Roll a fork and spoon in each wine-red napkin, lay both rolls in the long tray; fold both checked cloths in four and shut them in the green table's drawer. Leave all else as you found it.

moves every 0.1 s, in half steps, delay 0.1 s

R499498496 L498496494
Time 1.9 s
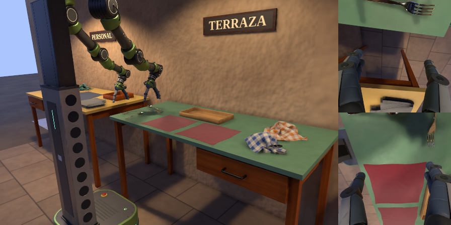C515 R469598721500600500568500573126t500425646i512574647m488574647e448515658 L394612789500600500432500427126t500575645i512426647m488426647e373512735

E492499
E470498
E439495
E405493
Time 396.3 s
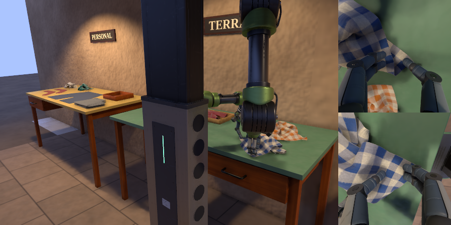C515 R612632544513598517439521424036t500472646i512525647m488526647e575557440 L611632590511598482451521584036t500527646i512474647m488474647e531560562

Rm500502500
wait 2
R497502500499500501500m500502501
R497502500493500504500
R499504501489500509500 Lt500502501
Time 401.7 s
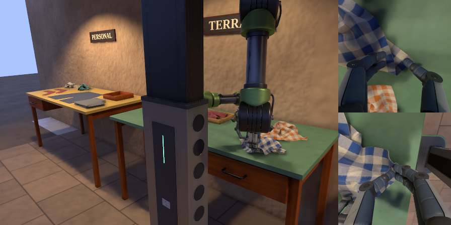C515 R610627540500600500436500423000t500492646i512506647m488507647e574559445 L610632590510598482451520585037t500528645i512474647m488474647e531560562

R518452493499512499500
R521450490499514499500
R524448487500518500500
R527446487500518500500
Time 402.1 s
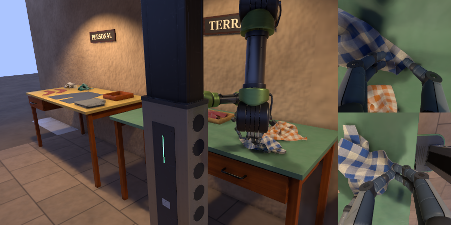C515 R613619539500600500431500427000t500492646i512506647m488507647e573558445 L610632590510598483451520585037t500528646i512474647m488474647e531560562

R527446484500518500500
R527446484499518499500
R528446483499518499500
R529446484500518500500
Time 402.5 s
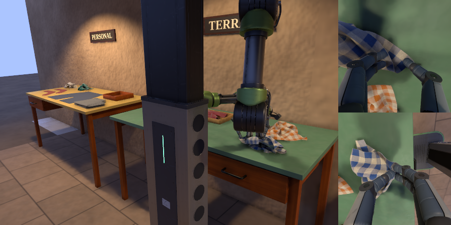C515 R618610537500600500424500435000t500493646i512506647m488507647e571558446 L610632590510598483451520585037t500527646i512474647m488474647e531560562

R531448482500518500500 Lt500502500
R531450482500518500500
R529456484499516499500
R524460487499514499500
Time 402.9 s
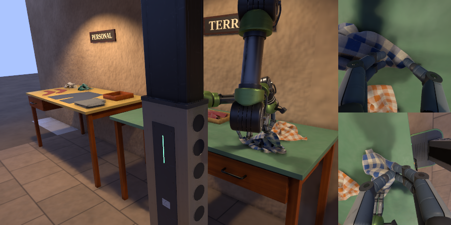C515 R623602534500600500418500443000t500493646i512506647m488507647e569559448 L610632590510598483451520585037t500528645i512474647m488474647e531560562

R518470490500510500500 Lt500501500
R513478493500506500500
R506488494500504500500
hold
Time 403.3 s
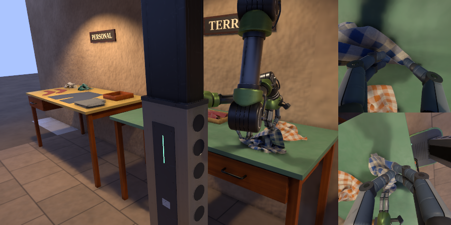C515 R626598533500600500415500447000t500493646i512506647m488507647e569559450 L610632590510598482451520585037t500528645i512474647m488474647e531560562

hold
R499498499
Lm500500499
Li500500499
hold
Lm500499500
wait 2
R497500503 L499502499504502501500t500502501m500500501
R496502504 L499502499509504506500
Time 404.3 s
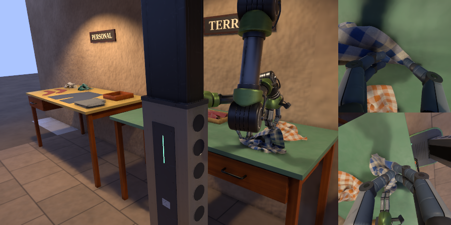C515 R626597532500600500415500448000t500493646i512506647m488507647e569560450 L610632590510598482451520585037t500527645i512473646m488474646e531560562

R494506509 L499504496514506508500i500500501
R494508509 L499506496519506510500
R493510510 L499506496521508510500
R493508510 L499506496520508511500m500499500
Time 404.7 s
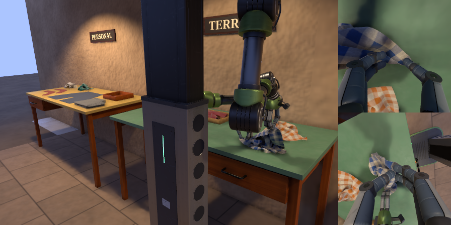C515 R626598534500600500415500448000t500493646i512506647m488507647e569560451 L610633590506599490452512587036t500527646i512474647m488474647e533560561

R493506510 L499506496519506510500
R494504509 L499504496513504507500
Lm500498500
hold
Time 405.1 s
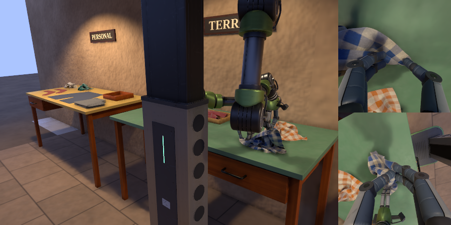C515 R625599535500600500415500448000t500493646i512506647m488507647e570560451 L610633589501600499455501589036t500527646i512474647m488474646e535559559

Lt500503500i500499500
hold
Lt500502500
Lt500499500i500501500m500501500
L499502499t500495500i500504500m500504500
L499502496
L501502493t500495500i500504500m500504500
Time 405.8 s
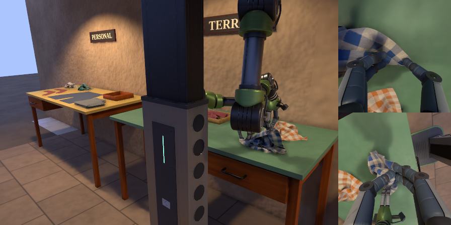C515 R625599535500600500415500448000t500493646i512506647m488507647e570560451 L610634589500600500455500589033t500525646i512476646m488476646e535559559

L501502493t500495500i500504501m500504501
L501502493t500495500i500504501m500504501
L500502492t500495500i500504501m500504501
L501502490t500495500i500505500m500505500
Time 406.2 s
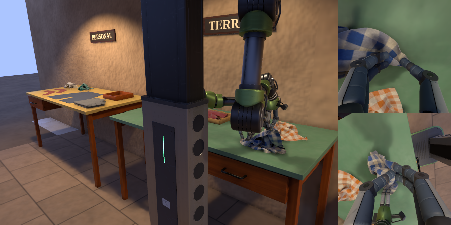C515 R625599535500600500415500448000t500493646i512506647m488507647e570560451 L611633588500600500455500589022t500520646i512480647m488481647e535559559

L501504490t500495500i500505500m500505500
L503502491t500495500i500505500m500505500
L500502492t500495500i500504500m500505500
L501502493t500495500i500504500m500505500
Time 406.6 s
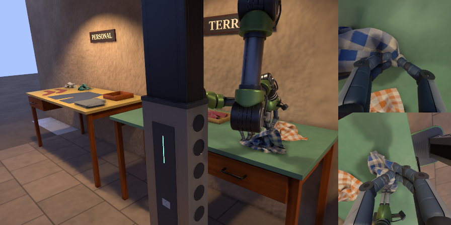C515 R625600535500600500415500448000t500493646i512506647m488507647e570560451 L612633587500600500455500589010t500514646i512486646m488486647e536559559

L500502492t500495500i500504500m500505500
L501502493t500495500i500504500m500505500
L501502490t500494499i500504500m500505500
Lt500495499i500504500m500505500
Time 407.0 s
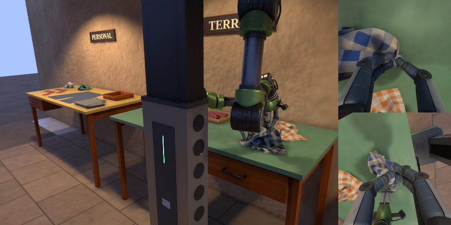C515 R625599535500600500415500448000t500493646i512506647m488507647e570560451 L612633586500600500455500589003t500510646i512490646m488491647e536559559

Lt500498499i500505500m500506500
Li500505500m500506500
L499504499i500506500m500507500
Li500506500m500502499
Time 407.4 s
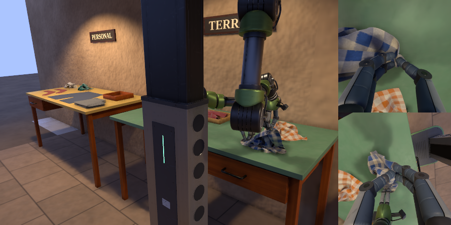C515 R625599535500600500415500448000t500493646i512506647m488507647e570560451 L612633585500600500455500589001t500512647i512493647m488494648e536559558

Li500507499
Lt500489496i500507497m500508497
Lt500482492i500511494m500514494
Lt500476488i500516491m500519491
hold
Lt500477488
hold
R499498499 L497498500500502500500
R499494499500502500500 L496490501
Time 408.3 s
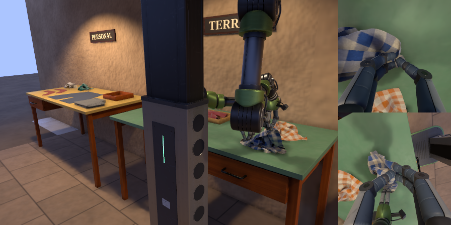C515 R625599535500600500415500448000t500493646i512506647m488507647e571560451 L613633585500600500455500589000t500511647i512494647m488496647e537559558

R501490499 L494474506500506500500
R503484497500504500500 L493456510500508500500
R506476497500504500500 L495436514501512499500
R506470500501506499500 L496424518503514500500
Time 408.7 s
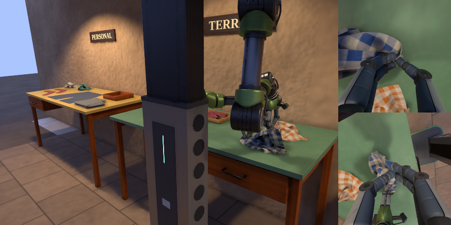C515 R626598535500600500414500449000t500493646i512506647m488507647e571560452 L612629586500600500458500591000t500510646i512495646m488497647e535559558

R506466506 L502418524504516499500
R504464510503506497500 L505416527504518499500
R503462514503504497500 L509418531506518497500
R502460518503504497500 L510418532507520496500
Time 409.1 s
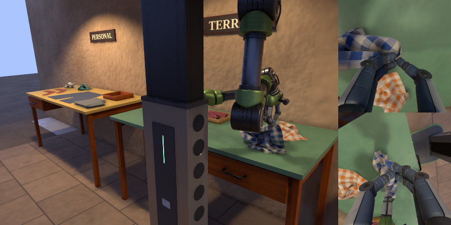C515 R627593536501600501413501452000t500493646i512506647m488507647e571561454 L612616590501600502467499594000t500510646i512495646m488497647e533560559

R500458520504504496500 L512418534507520496500
R500458520 L511416535507520496500
R500458520504504496500 L513416535506520494500
R500458520504504496500 L513418535506520494500
